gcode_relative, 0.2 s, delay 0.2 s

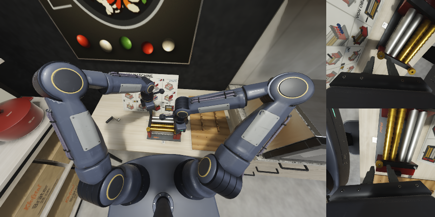R 310 -102 1000, 0 1 -100, 100 7 0, 35. L 453 57 1000, 1 0 -100, -96 -26 -1, 34. Base. Head -3 55. Camera 45 -5 1596, 57 -3 -82, -6 -100 0

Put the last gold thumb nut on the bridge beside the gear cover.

T1 G91 G1 X28.6 Y-35.0 Z-9.6 A-0.2 B0.1 C-7.7 S48.5
T2 G91 G1 X-3.3 Y42.8 Z-2.0 A0.0 B0.2 C2.1 S45.5
